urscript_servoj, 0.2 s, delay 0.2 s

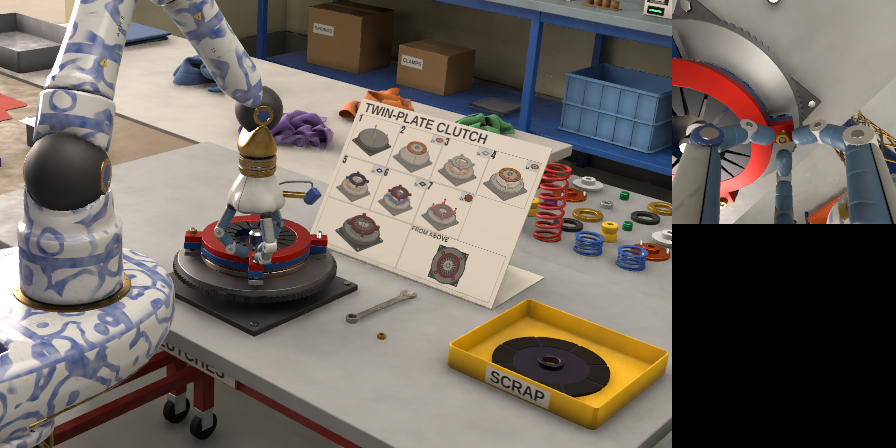R joints -35 30 -42 129 36 33 139, 410 -8 108, 0 -1 -100, -99 -13 0, 22, tips 0 -19 132, 16 9 132, -16 9 132. Torso joints 594. Base. Camera -734 -1134 822, 71 60 -37, 66 -75 6
servoj([-0.6126, 0.5188, -0.7266, 2.2476, 0.6285, 0.5840, 2.4232])
rq_move(216)
set_thumb([0.000, -0.019, 0.132])
set_index([0.016, 0.009, 0.132])
set_middle([-0.016, 0.009, 0.132])
set_torso([0.594])
set_base([0.000, 0.000, 0.0000])

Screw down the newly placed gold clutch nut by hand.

servoj([-0.5142, 0.4931, -0.6159, 2.2376, 0.5372, 0.5653, 2.0734])
rq_move(212)
set_thumb([0.000, -0.020, 0.132])
set_index([0.017, 0.010, 0.132])
set_middle([-0.017, 0.010, 0.132])
set_base([0.000, 0.000, -0.0001])
